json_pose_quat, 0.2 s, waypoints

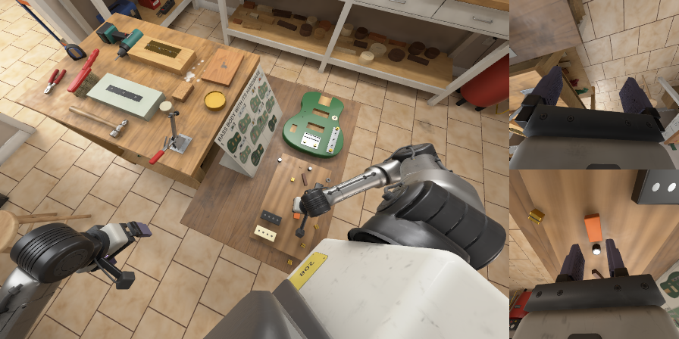R 138 -239 83, 1 0 -100, 80 60 1, 37. L 400 240 315, 0 0 -100, 0 100 0, 94. Base. Camera 201 -36 807, 26 -23 -94, -66 -75 0
{"right": {"position": [0.138, -0.239, 0.083], "rotation": [0.004, 0.446, 0.895, 0.002], "gripper": 0.037}, "left": {"position": [0.400, 0.240, 0.315], "rotation": [0.000, 0.000, -1.000, -0.001], "gripper": 0.094}, "base": [0.000, 0.000, 0.000]}

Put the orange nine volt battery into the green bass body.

{"right": {"position": [0.134, -0.231, 0.070], "rotation": [0.001, 0.454, 0.891, 0.002]}, "left": {"rotation": [0.000, 0.000, -1.000, 0.000]}}
